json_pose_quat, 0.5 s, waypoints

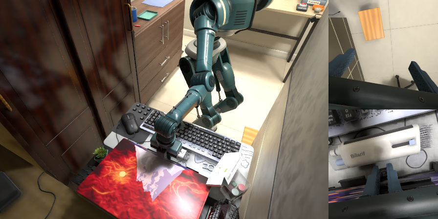R 300 -698 18, -2 3 -100, 94 34 0, 15. L 432 279 189, 0 0 -100, 0 100 0, 110. Base. Camera 615 -993 753, -51 46 -72, 67 74 0
{"right": {"position": [0.300, -0.698, 0.018], "rotation": [0.016, -0.574, -0.818, -0.009], "gripper": 0.015}, "left": {"position": [0.432, 0.279, 0.189], "rotation": [0.000, 0.000, 1.000, 0.000], "gripper": 0.110}, "base": [0.000, 0.000, 0.000]}

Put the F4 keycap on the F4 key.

{"right": {"position": [0.302, -0.688, 0.018], "rotation": [0.024, -0.574, -0.818, -0.014], "gripper": 0.013}}
